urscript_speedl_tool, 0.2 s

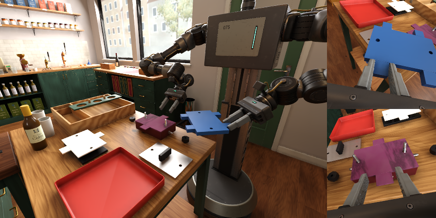R 9 292 714, -55 54 -64, -76 0 65, 54. L 230 256 469, -83 55 -7, -8 0 100, 27. Camera 382, -1 38 92, 100 2 0

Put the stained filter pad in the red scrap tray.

speedl(in_tool([0.000, 0.000, 0.000, 0.00, 0.00, 0.00]), a=5) # right
rq_move(130) # right
speedl(in_tool([0.000, 0.000, 0.000, 0.00, 0.00, 0.00]), a=5) # left
rq_move(254) # left
